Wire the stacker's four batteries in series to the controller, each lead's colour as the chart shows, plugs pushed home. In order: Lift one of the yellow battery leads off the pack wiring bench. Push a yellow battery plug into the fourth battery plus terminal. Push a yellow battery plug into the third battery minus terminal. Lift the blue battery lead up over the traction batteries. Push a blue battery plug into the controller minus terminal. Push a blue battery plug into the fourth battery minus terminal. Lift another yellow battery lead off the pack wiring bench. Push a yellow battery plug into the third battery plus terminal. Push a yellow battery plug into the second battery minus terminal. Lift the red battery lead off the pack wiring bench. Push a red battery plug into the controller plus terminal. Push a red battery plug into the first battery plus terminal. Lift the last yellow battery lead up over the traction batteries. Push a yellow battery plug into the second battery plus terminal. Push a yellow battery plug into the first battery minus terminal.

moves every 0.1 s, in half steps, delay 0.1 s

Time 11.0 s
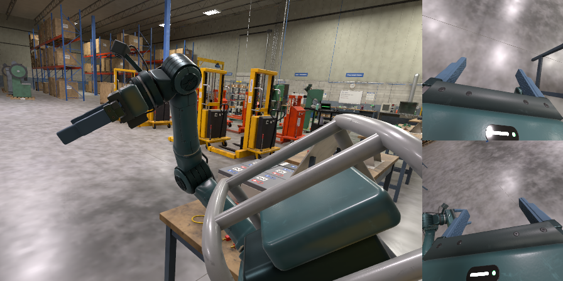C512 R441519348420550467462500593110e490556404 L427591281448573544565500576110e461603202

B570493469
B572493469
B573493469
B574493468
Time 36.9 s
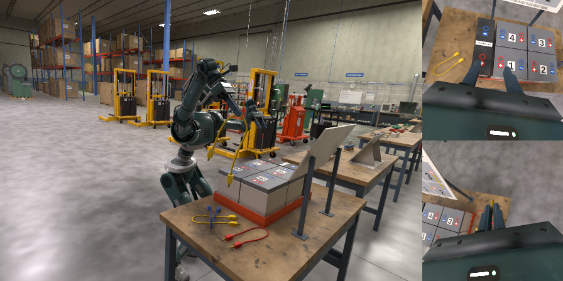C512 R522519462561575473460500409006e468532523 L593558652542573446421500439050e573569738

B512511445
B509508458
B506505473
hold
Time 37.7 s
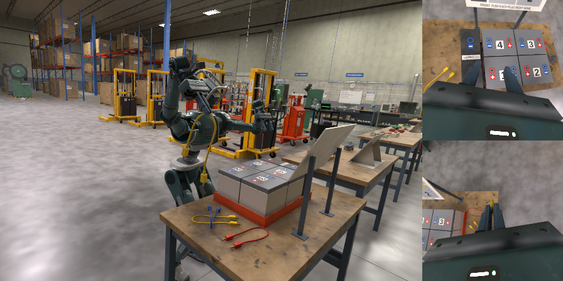C512 R498519459555575464446500416006e452532529 L598558635533573440412500453050e594569721

hold
hold
hold
hold
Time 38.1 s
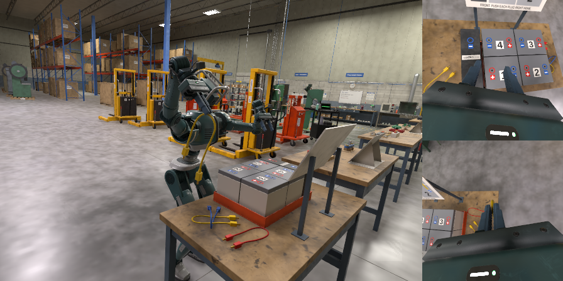C512 R498519459555575464446500416006e452532529 L598558635533573440412500453050e594569721

R505498503
R511498504500498500500
R520496508500496500500
R527494513500496500500
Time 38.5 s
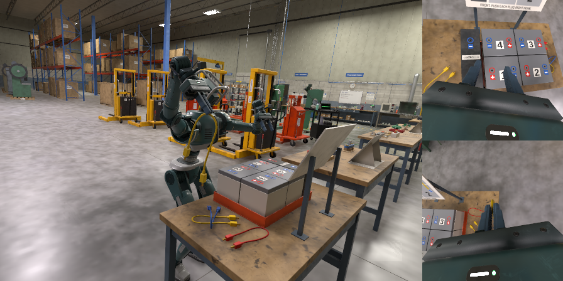C512 R499519459556575464446500416006e453532529 L598558635533573440412500453050e594569721

R538492519500494502500
R550490525500492502500
R560488529500490500500
R567488534500488500500
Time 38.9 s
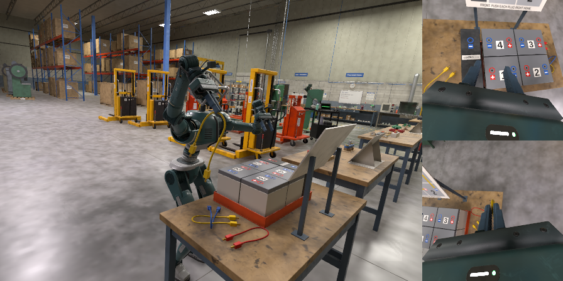C512 R507517463557575467450500414006e456531529 L598558635533573440412500453050e594569721

R577486540502486500500
R586486545502486502500
R591486550500484502500
R592486556500484500500
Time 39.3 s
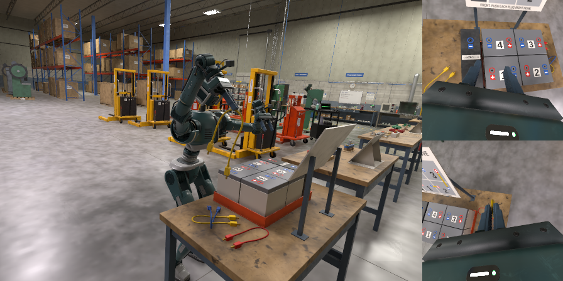C512 R525514473559576474460500409006e465528530 L598558635533573440412500453050e594569721

R590488558500484498500
R589492561500482500500e539490515
R586496565500482500500
R582496570500482498500
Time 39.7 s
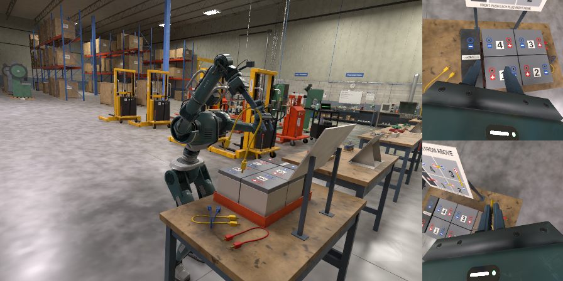C512 R545512486562576481472500404006e475526533 L598558635533573440412500453050e594569721

R579500573500482498500
R577504575500482498500
R574508580500482498500
R572512582502482498500
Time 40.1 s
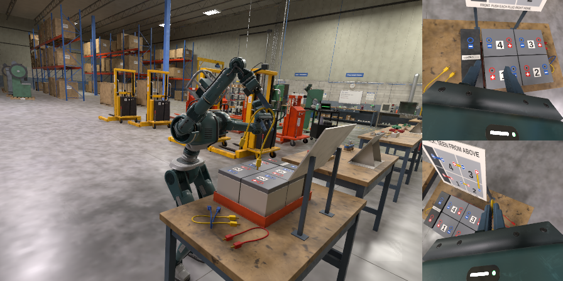C512 R562513502565575489484500401006e483527535 L598558635533573440412500453050e594569721

R570514582502480498500e532510510
R567516583500480498500e530508511 L501502496
R565518585500480498500e530512511 L503510475
R565522585502480498500 L507522450502502500500
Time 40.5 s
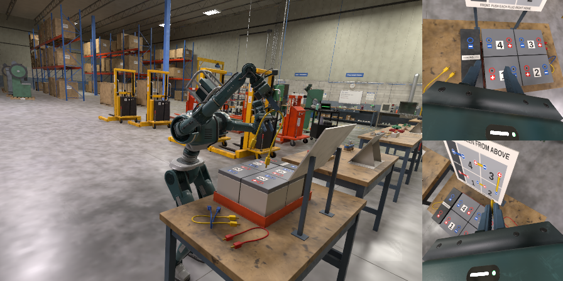C512 R576516520567574499498500400006e490529537 L598558634533573440412500453050e594570720

R565526583501480496500 L512534424502504502500
R565530583501480496500 L515542408502504502500
R563530584501478496500 L516544399502504500500
R561532584500478498500 L516544399502504500500
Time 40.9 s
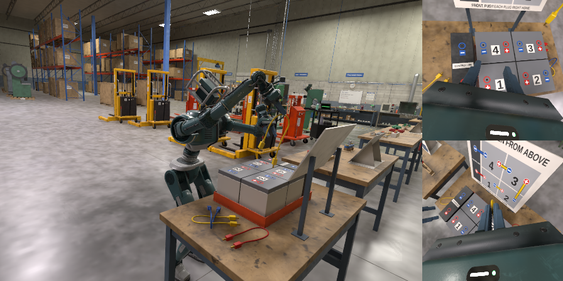C512 R590522538568572509513500401006e498533539 L601566617530574440411500455050e597572708

R560534580500478498500 L516544399502504500500
R557534575502480498500e537514524 L516544401502504500500
R551532568501482496500e535512522 L516544401502504500500
R544530561499482496500e531514523 L516542403502504500500
